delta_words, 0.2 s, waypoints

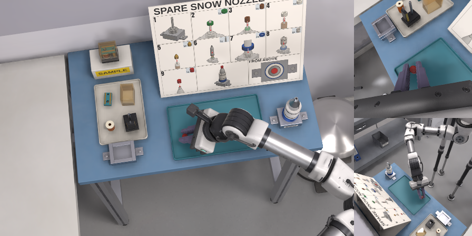R -41 1550 528, -61 78 14, 25 2 97, 15. Camera 2465, -4 94 35, 100 4 0

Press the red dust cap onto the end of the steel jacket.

R right 101 up 48 away 13 tipnear 3 cw 26 tipright 6 close 7
